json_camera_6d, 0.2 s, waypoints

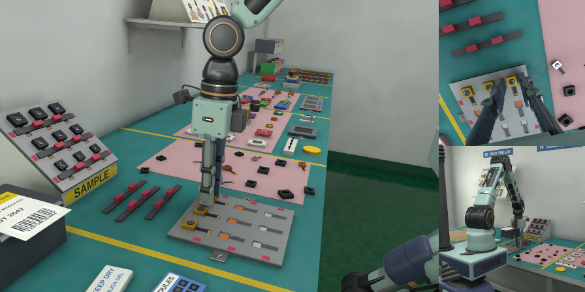R -17 85 642, -9 94 34, 31 -30 90, 28. Base. Camera 330, 8 -94 -34
{"arm": {"position": [-0.017, 0.085, 0.642], "rotation": [-0.948, -0.182, 0.262, 0.308, -0.302, 0.902], "gripper": 0.028}, "base": [0.000, 0.000, 0.000]}

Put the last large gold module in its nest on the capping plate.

{"arm": {"position": [-0.016, 0.078, 0.640], "rotation": [-0.948, -0.183, 0.262, 0.308, -0.302, 0.902], "gripper": 0.035}, "base": [0.000, 0.000, 0.000]}
